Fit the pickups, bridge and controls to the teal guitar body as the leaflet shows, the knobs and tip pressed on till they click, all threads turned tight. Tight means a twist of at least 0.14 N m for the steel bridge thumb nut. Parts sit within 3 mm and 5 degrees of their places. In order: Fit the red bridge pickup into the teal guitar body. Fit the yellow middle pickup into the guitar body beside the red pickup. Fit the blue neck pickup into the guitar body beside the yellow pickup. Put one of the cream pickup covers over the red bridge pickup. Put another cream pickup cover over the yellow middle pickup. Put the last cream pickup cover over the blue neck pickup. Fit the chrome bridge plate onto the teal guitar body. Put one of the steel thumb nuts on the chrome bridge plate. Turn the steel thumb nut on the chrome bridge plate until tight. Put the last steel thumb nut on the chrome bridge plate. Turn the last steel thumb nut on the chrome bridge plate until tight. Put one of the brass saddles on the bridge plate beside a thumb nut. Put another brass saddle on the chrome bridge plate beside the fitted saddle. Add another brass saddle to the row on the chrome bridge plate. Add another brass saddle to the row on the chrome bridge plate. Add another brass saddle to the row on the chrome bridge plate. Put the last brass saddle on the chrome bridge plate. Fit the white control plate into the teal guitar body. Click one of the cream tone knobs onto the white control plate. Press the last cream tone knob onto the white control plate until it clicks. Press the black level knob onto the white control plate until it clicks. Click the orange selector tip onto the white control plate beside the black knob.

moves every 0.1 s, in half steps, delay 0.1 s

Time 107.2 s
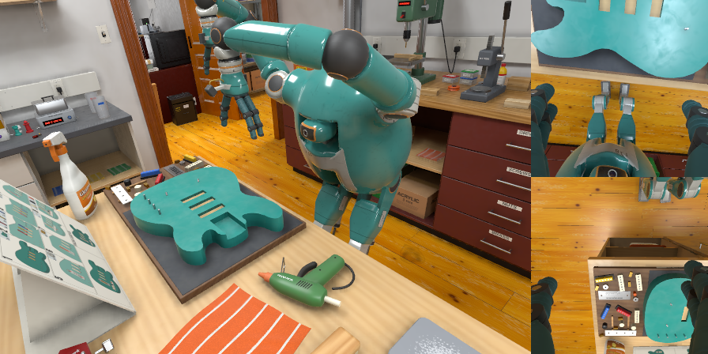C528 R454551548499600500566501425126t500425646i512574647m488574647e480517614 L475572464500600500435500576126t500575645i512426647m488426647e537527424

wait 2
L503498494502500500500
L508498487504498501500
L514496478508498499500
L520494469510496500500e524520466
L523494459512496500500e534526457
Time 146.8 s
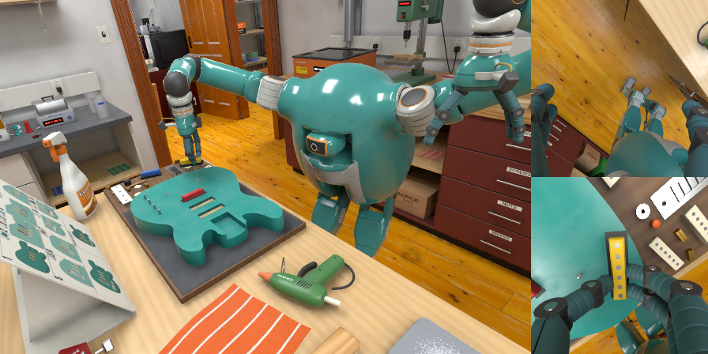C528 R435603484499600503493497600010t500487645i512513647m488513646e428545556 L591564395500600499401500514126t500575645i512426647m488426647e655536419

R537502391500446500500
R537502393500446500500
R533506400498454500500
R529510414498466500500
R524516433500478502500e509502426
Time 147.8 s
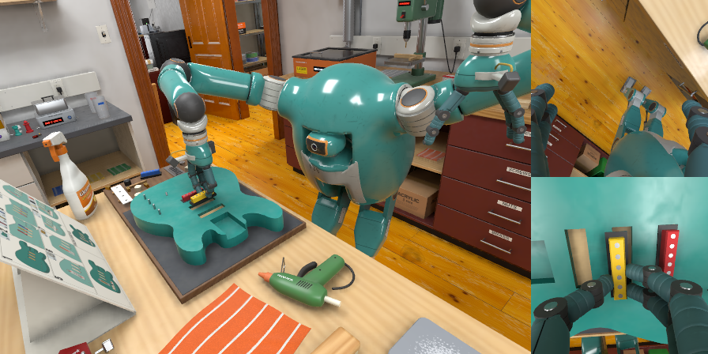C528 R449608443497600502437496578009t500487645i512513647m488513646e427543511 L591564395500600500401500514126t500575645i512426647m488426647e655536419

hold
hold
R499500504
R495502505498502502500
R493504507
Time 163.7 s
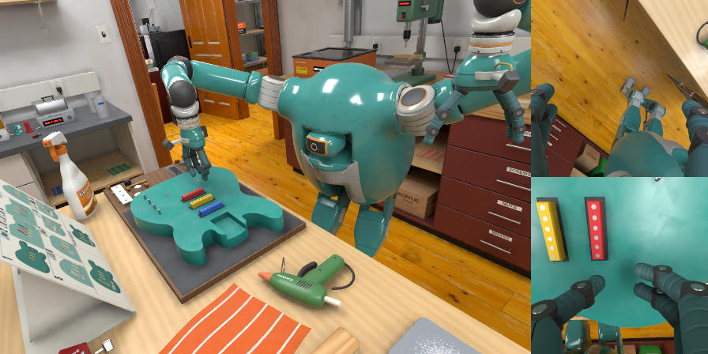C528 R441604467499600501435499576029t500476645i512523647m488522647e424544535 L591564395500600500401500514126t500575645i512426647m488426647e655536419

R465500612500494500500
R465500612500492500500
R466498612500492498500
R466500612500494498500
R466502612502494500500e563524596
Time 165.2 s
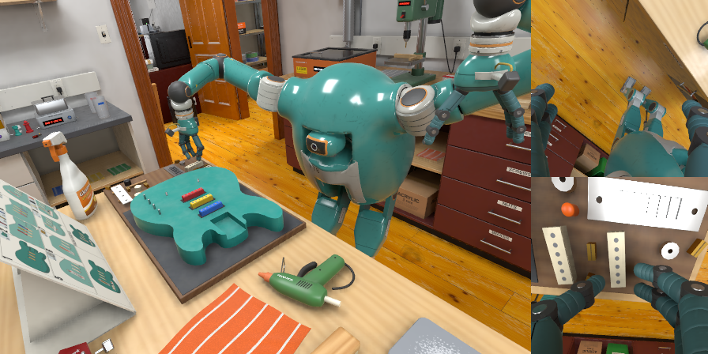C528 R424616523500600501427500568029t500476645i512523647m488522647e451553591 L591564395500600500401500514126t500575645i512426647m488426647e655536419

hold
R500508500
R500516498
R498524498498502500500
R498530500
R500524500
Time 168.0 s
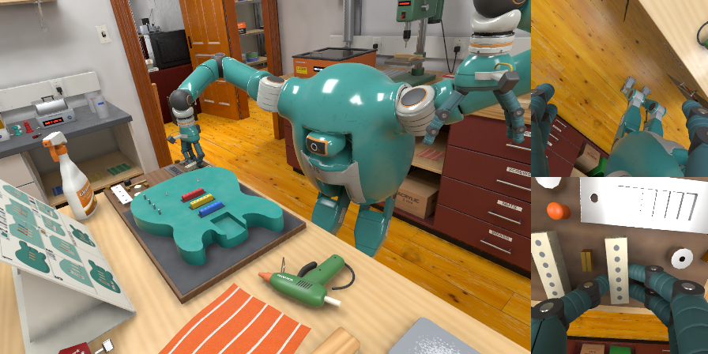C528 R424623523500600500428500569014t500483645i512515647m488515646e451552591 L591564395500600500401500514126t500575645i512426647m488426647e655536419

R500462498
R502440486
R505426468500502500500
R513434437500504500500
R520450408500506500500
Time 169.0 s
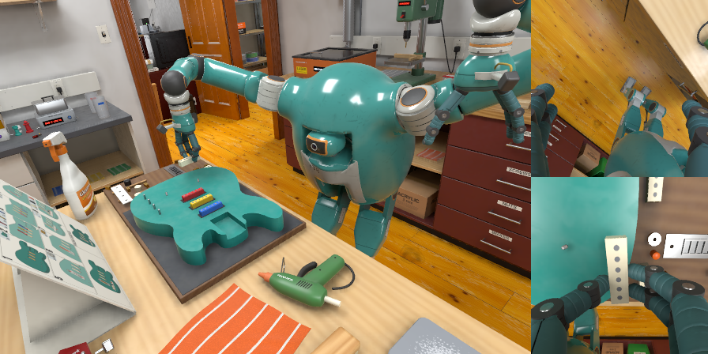C528 R431603488500600500434500575014t500483645i512515647m488515646e432547565 L591564395500600499401500514126t500575645i512426647m488426647e655536419

R523500388500506500500e470482389
R522502398500506502500
R520502410498506502500
R516510430
R511512445
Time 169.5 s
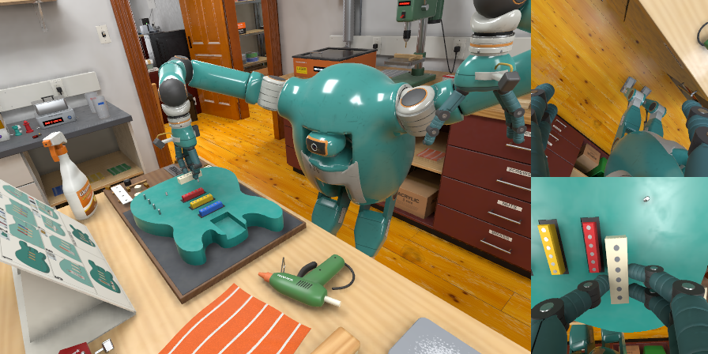C528 R437603461500600500438500579014t500483645i512515647m488515646e424543536 L591564395500600500401500514126t500575645i512426647m488426647e655536419

R508514465
R505514483
R501508494
hold
hold
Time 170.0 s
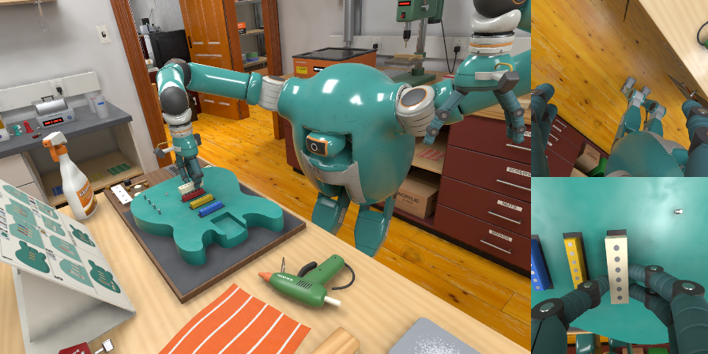C528 R439606454500600499438500579014t500483645i512515647m488515646e424544527 L591564395500600500401500514126t500575645i512426647m488426647e655536419

R500502500
R500504500500502500500
R500506500
R500508500502502502500
R498510500
R500510500
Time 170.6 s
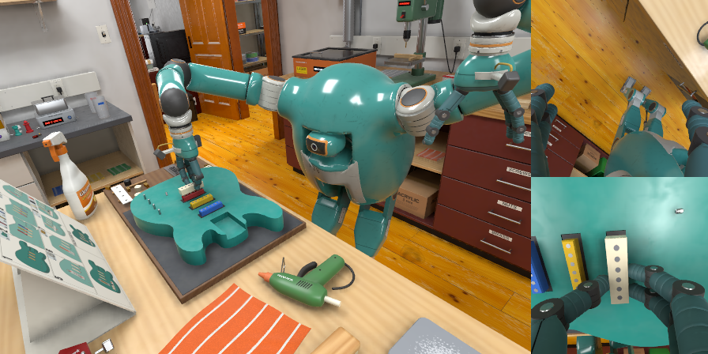C528 R439607454499600500439500579014t500483645i512515647m488515646e424545526 L591564395500600500401500514126t500575645i512426647m488426647e655536419

R500508500
R500508500
R500508500
R500508500
R500510500
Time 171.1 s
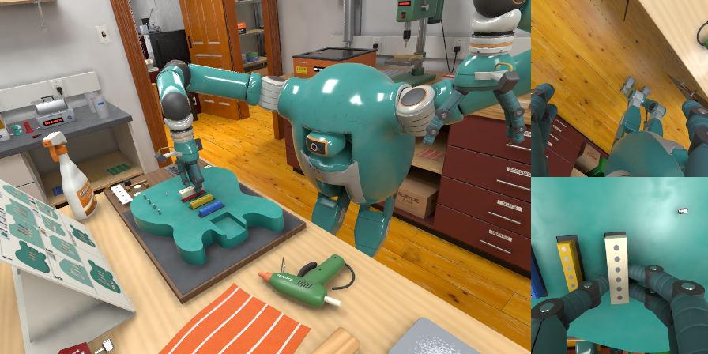C528 R439609454499600500439499579014t500483645i512515647m488515646e423546526 L591564395500600500401500514126t500575645i512426647m488426647e655536419

R500510500
R500508500
R500508500
R500508500
hold
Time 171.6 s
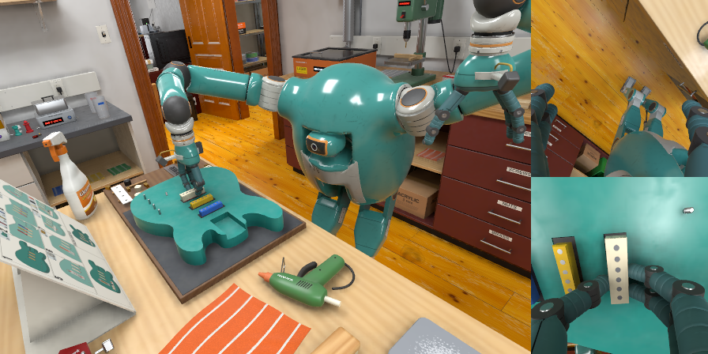C528 R439612454499600500439499579014t500483645i512515647m488515646e423546526 L591564395500600500401500514126t500575645i512426647m488426647e655536419

hold
Rt500508497i500493497m500494498
Rt500503499i500498499m500498499
Rt500499500i500501500m500501500
Rt500498500i500502500m500502500
Rt500497500i500503500m500503500
Rt500496500i500504500m500504500
Rt500497500i500503500m500503500
Rt500499500i500503500
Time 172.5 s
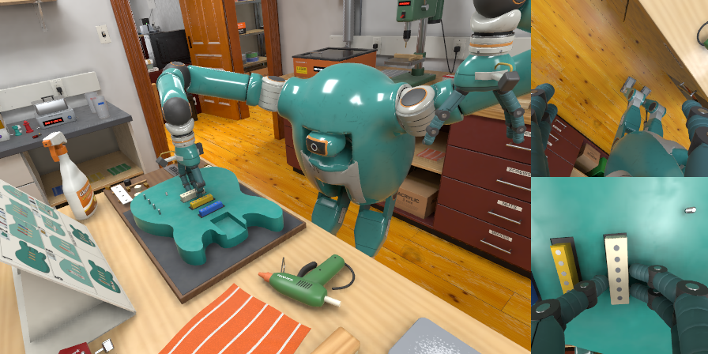C528 R439612454499600500439499579023t500479645i512519647m488519646e423547526 L591564395500600500401500514126t500575645i512426647m488426647e655536419

R500498500m500501500
R500488500
R495474503m500501500
R477466516500508500500t500499500
R456464531500522500500t500496500i500504500m500505500
R444474541500544500500t500487500i500512500m500513500
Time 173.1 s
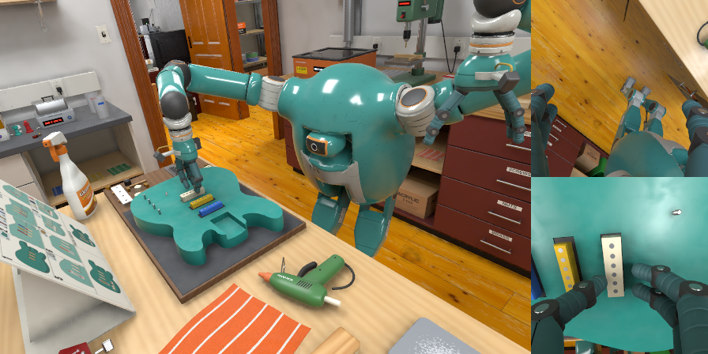C528 R437608456499600500441499581025t500479645i512521647m488520646e423545528 L591564395500600500401500514126t500575645i512426647m488426647e655536419

R442488545500562500500t500480500i500520500m500520500e504494545
R442496545502570500500t500479500i500521500m500521500
R442498543500570500500
R442502543500570500500
R442502543500572502500
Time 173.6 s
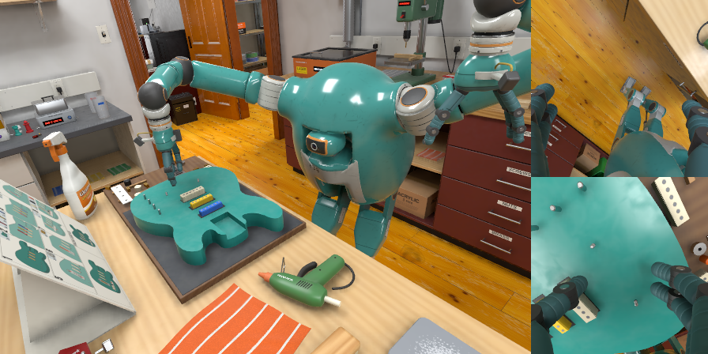C528 R421604467500600500493500600069t500456645i512542647m488542647e424545541 L591564395500600500401500514126t500575645i512426647m488426647e655535419

R442506543502572502500
R444510541502570502500
R451518536500564502500
R458526531500556500500
R467534525500544500500
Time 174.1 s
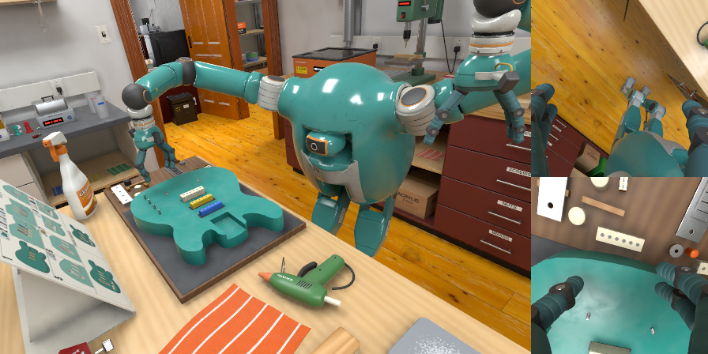C528 R406606478500600500556500583075t500454645i512545647m488545647e425547549 L591564395500600500401500514126t500575645i512426647m488426647e655536419

R479540519500532502500
R488536510500516502500
R495526503
R500512500500500500500
R500504500
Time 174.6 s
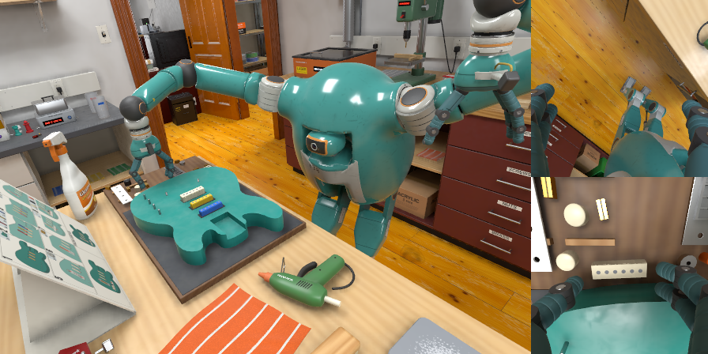C528 R400615482500600500575500566075t500454645i512545647m488545647e425549551 L591564395500600500401500514126t500575645i512426647m488426647e655536419

R500500500
hold
R500500500
R502508500
R502516500
R502524500500502500500e499498494
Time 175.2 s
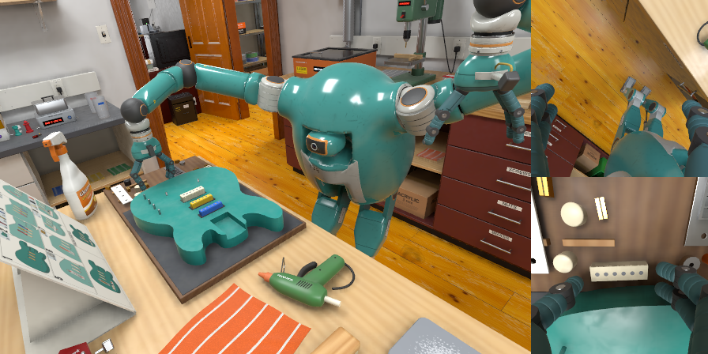C528 R400617482500600500575500566075t500454645i512545647m488545647e425549551 L591564395500600500401500514126t500575645i512426647m488426647e655536419

R500530498
R500524498500500502500
R500518502
hold
R500502500
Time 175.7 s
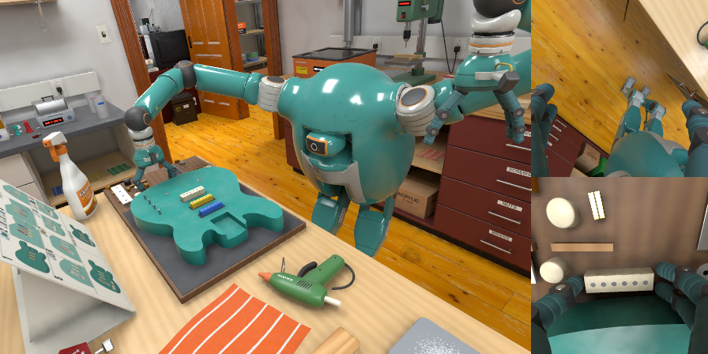C528 R400623482500600500576500565075t500454645i512545647m488545647e425550550 L591564395500600500401500514126t500575645i512426647m488426647e655536419

Rt500505500i500496500m500496500
Ri500495500m500495500
Rt500505500m500495500
Rt500505500i500495500m500495500
Rt500500501i500500499m500495500
Rt500504500i500497500m500497500
Rt500508499i500494499m500495499
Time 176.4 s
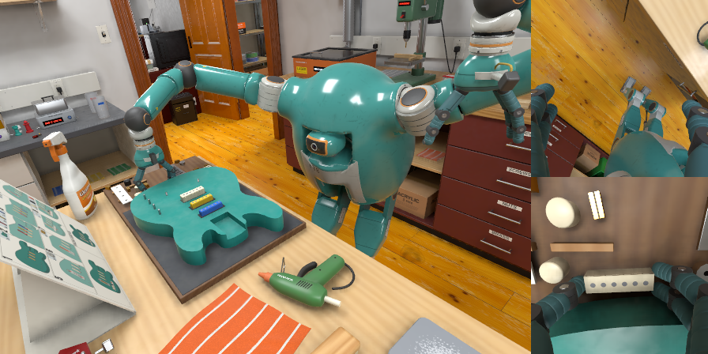C528 R400623482500600500576500565067t500457646i512541647m488540647e425550550 L591564395500600500401500514126t500575645i512426647m488426647e655536419

Rt500513498i500491499m500493499
Rm500492499
Rt500513498i500491499m500491499
hold
Ri500490499
Rm500490499
hold
R500496500
R500488500
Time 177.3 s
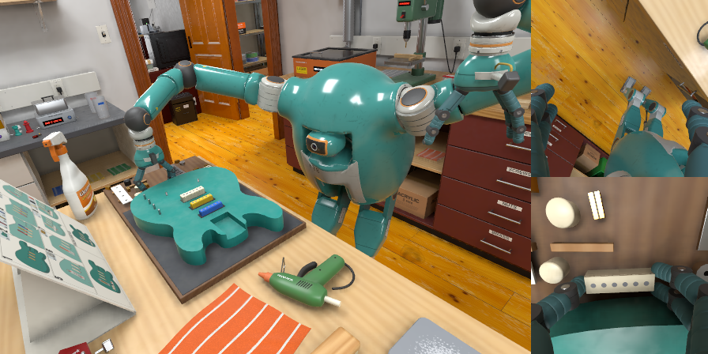C528 R400623482500600500576500565064t500459645i512540646m488540646e425550550 L591564395500600500401500514126t500575645i512426647m488426647e655536419

R500474500
R503460496
R512438488500502500500
R526426476
R549434454
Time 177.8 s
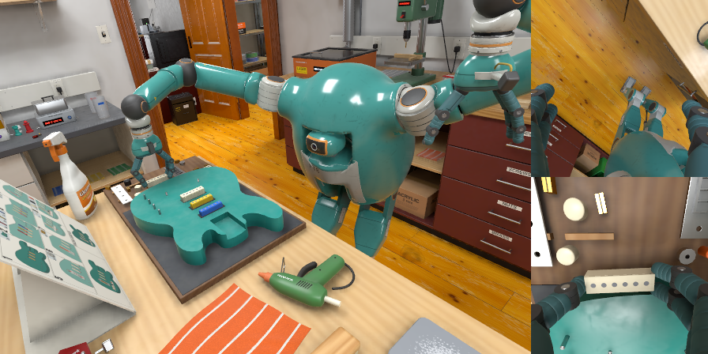C528 R402612480500600500576501565064t500459645i512540646m488540646e425548551 L591564395500600500401500514126t500575645i512426647m488426647e655536419

R568452435500502500500
R582472423e494482442
R587488420500502498500e496480430
R587496420e498482427
R585500421498502500500
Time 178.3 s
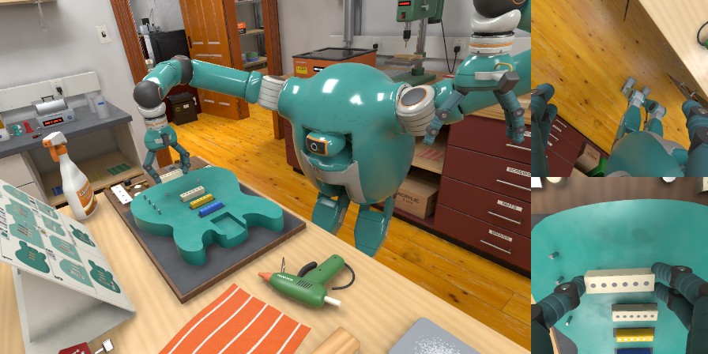C528 R423602462500600500577500564064t500459645i512540646m488540646e424544538 L591564395500600500401500514126t500575645i512426647m488426647e655536419

R577500428498502500500
R570504437
R557508449
R543510461
R527514474
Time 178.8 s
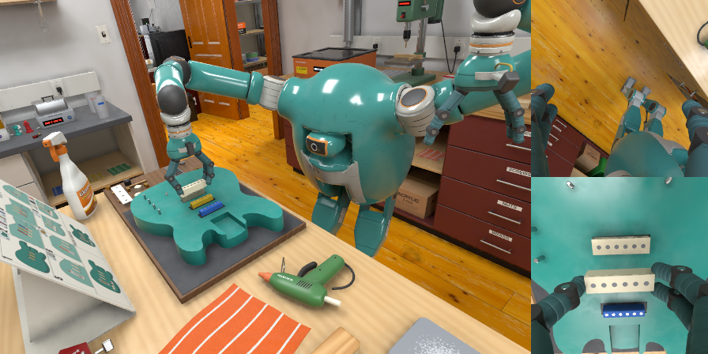C528 R442603445500600500578500563064t500459645i512540646m488540646e426542518 L591564395500600500401500514126t500575645i512426647m488426647e655536419

R515514486
R505508495498502500500
hold
hold
R500502500
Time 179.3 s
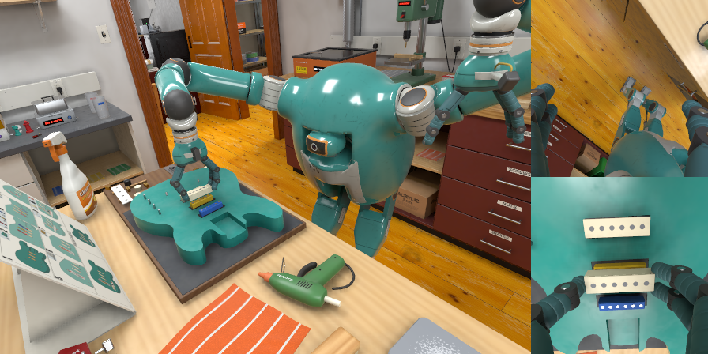C528 R445605442500600499578500562064t500459645i512540646m488540646e426542514 L591564395500600500401500514126t500575645i512426647m488426647e655536419

R500506500500498498500
R500508500
R500508500
R502510500
R502510500
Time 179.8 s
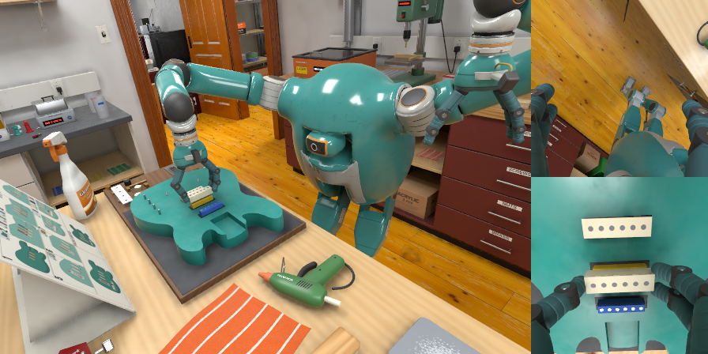C528 R445607442501600499578499563064t500459645i512540646m488540646e426543514 L591564395500600500401500514126t500575645i512426647m488426647e655536419

R500508500
R500508500
R500510502
R500510502
R500508500
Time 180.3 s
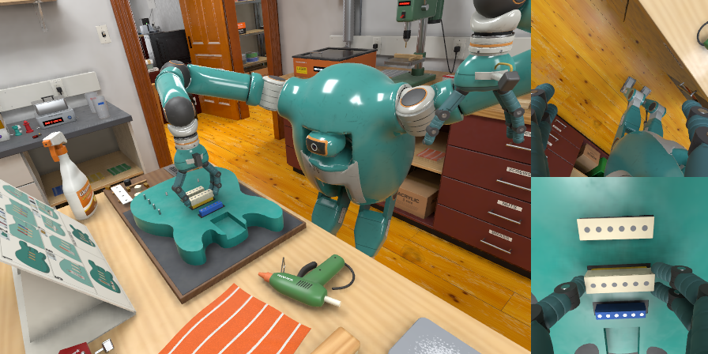C528 R445610442501600499578499563064t500459645i512540646m488540646e425544514 L591564395500600500401500514126t500575645i512426647m488426647e655536419

R500508500
R500508500e502494498
R500508500e502494498
R500506498e500500498
R500506500
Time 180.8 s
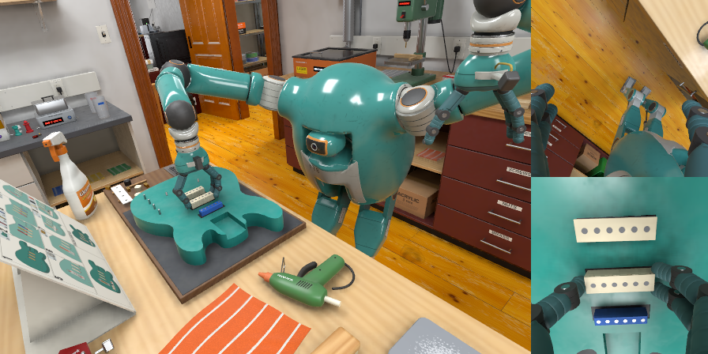C528 R445612442501600499578499563064t500459645i512540646m488540646e426544513 L591564395500600500401500514126t500575645i512426647m488426647e655536419

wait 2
Rt500506500i500495500m500495500
Rt500501500i500500501m500499500
Rt500498500i500502500m500502500
Rt500497500i500503500m500503500
Rt500496500i500504500m500504500
Rt500495500i500504500m500504500
Rt500497500
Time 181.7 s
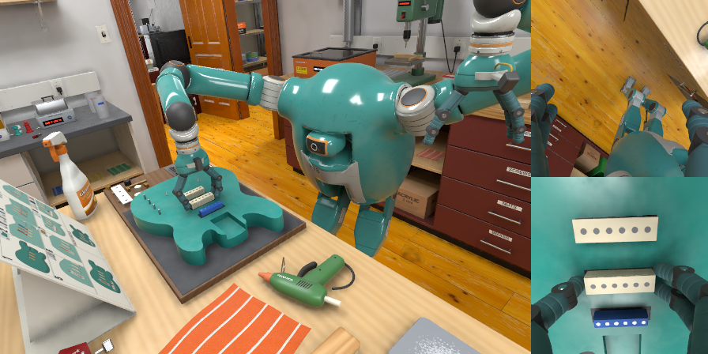C528 R445612442501600499578499563071t500455645i512544647m488544647e425544513 L591564395500600500401500514126t500575645i512426647m488426647e655536419

Ri500503500
R500492500i500501500
R500480500
R495468515500496500500
R493462543500490500500
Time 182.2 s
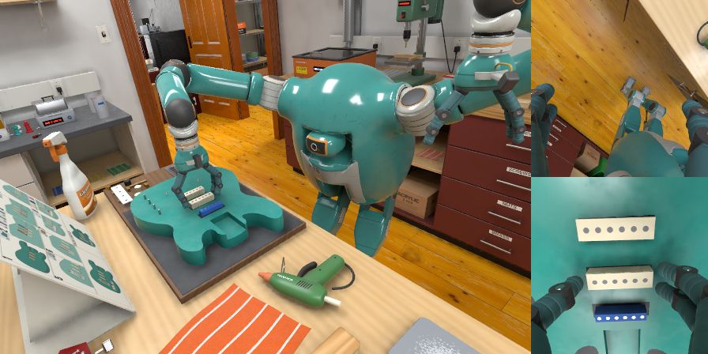C528 R445609443501600499577499563076t500453645i512546647m488546646e426543514 L591564395500600500401500514126t500575645i512426647m488426647e655536419

R488468569500474500500t500509500i500492500m500491500
R484482582500450498500t500512500i500488500m500488500
R483492586502434498500t500512500i500488500m500488500
R483496586502428498500t500512500i500488500m500488500
R483498586502428500500t500512500i500488500m500488500
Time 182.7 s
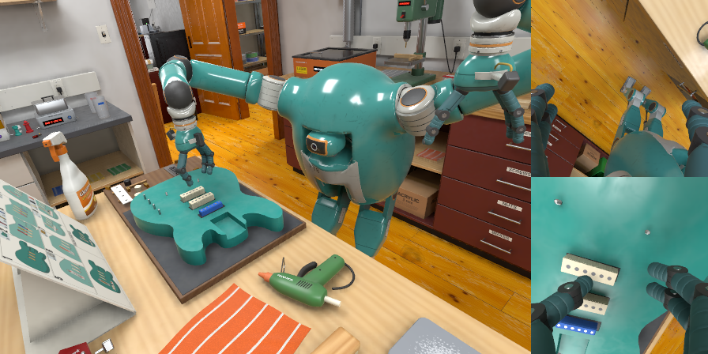C528 R441604463501600500545500589053t500465645i512535647m488535647e424543533 L591564395500600500401500514126t500575645i512426647m488426647e655536419

R485500585502428500500t500512500i500488500m500488500
R485500585502428498500t500503499i500497499m500498499
R483500584502428498500t500506499i500494499m500495499
R483502584502428500500t500501500i500499500m500499500
R485504587502428500500t500505499i500495499m500496500
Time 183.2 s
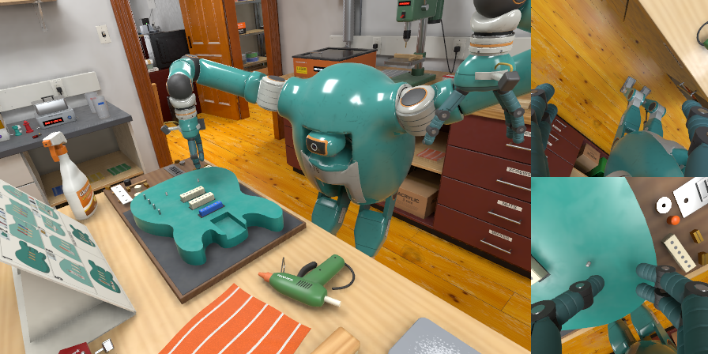C528 R436604486500600501478499598030t500477645i512524646m488524646e428546557 L591564395500600500401500514126t500575645i512426647m488426647e655536419

R486510581502432500500t500500501i500498501m500499501
R487520573502438500500t500502500i500498500m500499500e540514572
R490530559502448500500t500506499i500496499m500496499e535518559
R493540543500464500500t500499500i500499500m500499500
R495542528500480498500
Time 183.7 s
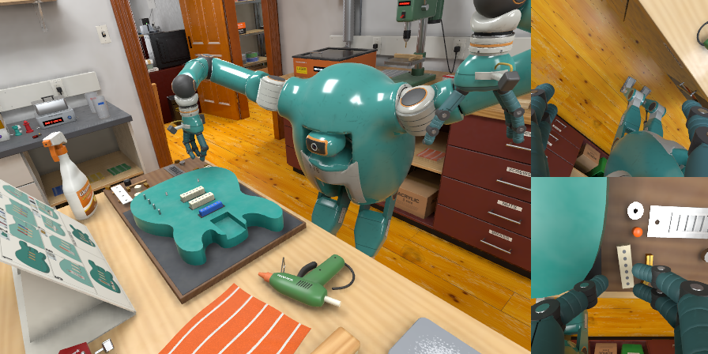C528 R433610506498600501429498571022t500481645i512520646m488520646e439550578 L591564396500600500401500514126t500575645i512426647m488426647e655536419

R498532512t500496501
R500520502i500501500
R500508500
hold
hold
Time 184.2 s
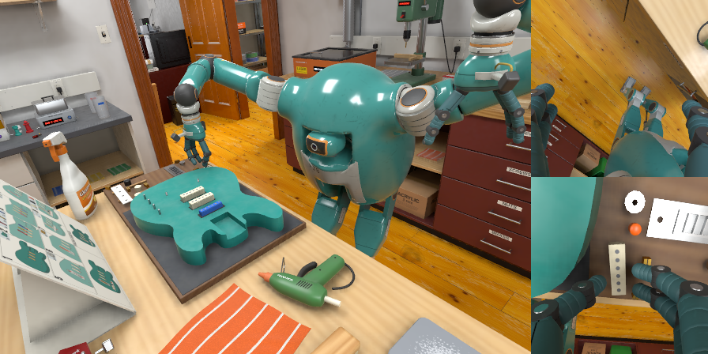C528 R433616508499600501426499567026t500478645i512521646m488521646e441550581 L591564395500600500401500514126t500575645i512426647m488426647e655536419

R500508500
R500516500502500502500
R500526500502502502500
R500530500
R500526502
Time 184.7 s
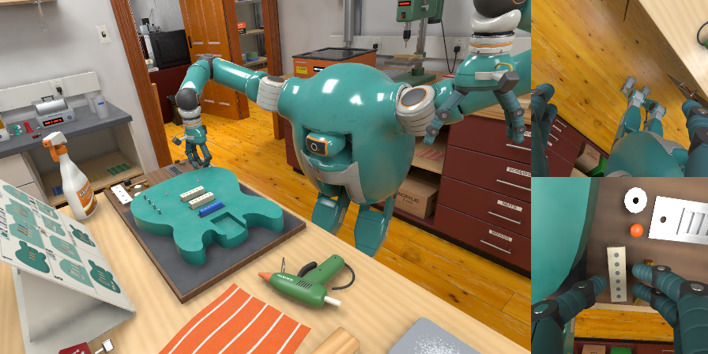C528 R433620508498600502426497567026t500478645i512521646m488521646e440550580 L591564395500600500401500514126t500575645i512426647m488426647e655536419

R500516500
R500508500
hold
hold
Rt500504500i500496500m500496500
Rt500505500
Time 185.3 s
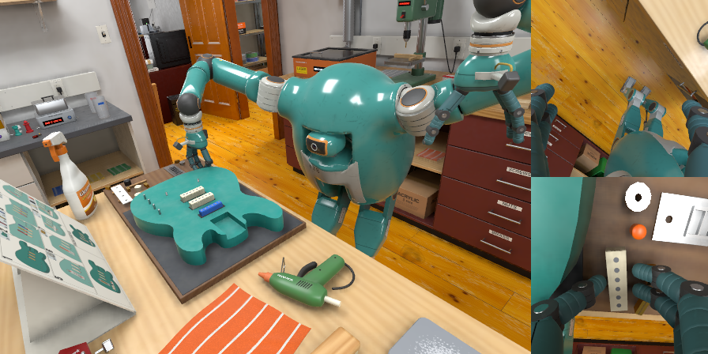C528 R433623508498600502426498568026t500478645i512521646m488521646e440550579 L591564395500600500401500514126t500575645i512426647m488426647e655536419

Rt500505500i500496500m500495500
Rt500505500i500495500m500495500
Rt500505500m500495500
Rt500501500i500499500m500499500
Rt500504498i500497499m500497499
Rt500508496i500494497m500494497
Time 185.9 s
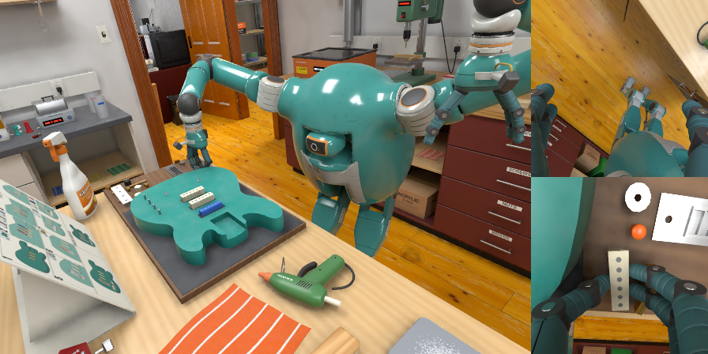C528 R433623508498600501426498568016t500483646i512516647m488516647e440550580 L591564395500600500401500514126t500575645i512426647m488426647e655536419

Rt500511495i500492497m500492497
hold
Rm500492497
hold
hold
R500494500
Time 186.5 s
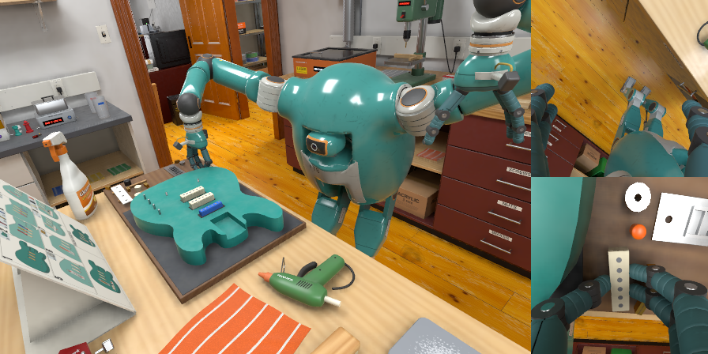C528 R433623508498600502426498568015t500484645i512516646m488515646e440550580 L591564395500600500401500514126t500575645i512426647m488426647e655536419

R500488500
R500476500
R500462498
R502444486500502500500
R507430471
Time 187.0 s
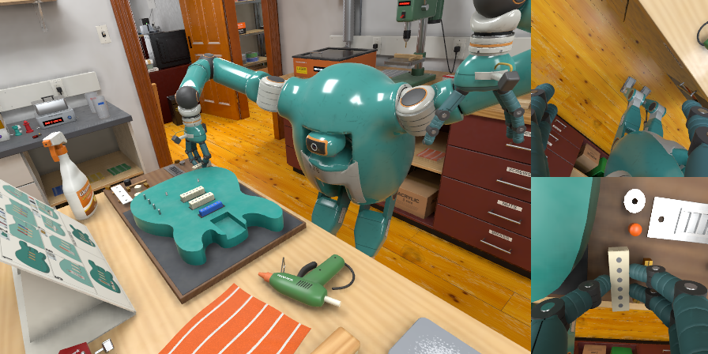C528 R433616508498600501427498568015t500484645i512516646m488515646e441550580 L591564395500600500401500514126t500575645i512426647m488426647e655536419

R514434444502504500500
R521446416502506500500
R526470399500506500500
R529488391500506500500
R529498389500506500500e464476380
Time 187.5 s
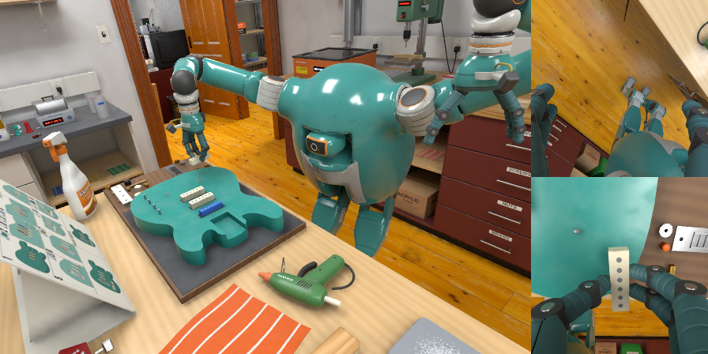C528 R438602488498600502430497571015t500484645i512516646m488515646e431546563 L591564395500600500401500514126t500575645i512426647m488426647e655536419

R529500391500506500500
R529498391500506500500
R529500391500506500500
R529500391498506502500
R528500395498506502500
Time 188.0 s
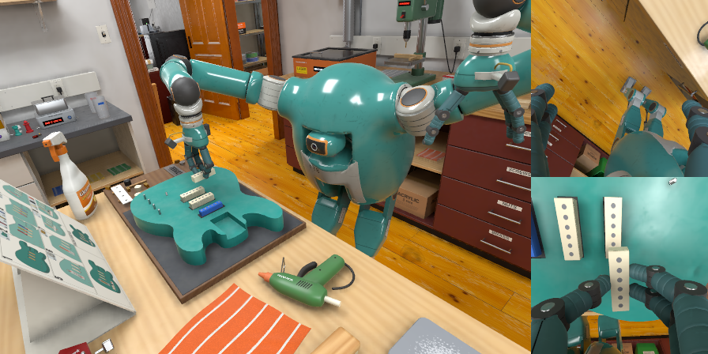C528 R446602458498600504434496575015t500484645i512516646m488515646e425542529 L591564395500600499401500514126t500575645i512426647m488426647e655536419

R524502407500506500500
R520506418500504500500e520498418
R518510432
R513510447
R507512469498502500500
